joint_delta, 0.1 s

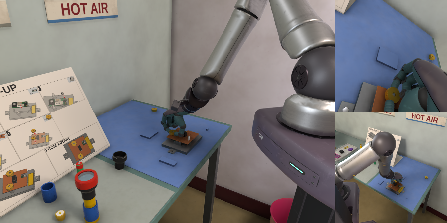R joints 96 56 33 123 22 -31 -49, 262 -377 810, 0 0 -100, 52 -86 0, 9, tips 17 29 107, 18 62 108, 6 43 68, -9 40 60, -21 40 54. Torso joints 716. Base. Camera 489 396 1273, -23 -88 -42, -97 25 2

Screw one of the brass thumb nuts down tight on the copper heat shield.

R467500503505598433531491t501510495i502488494m500500498r500501497l500501498 B500500500
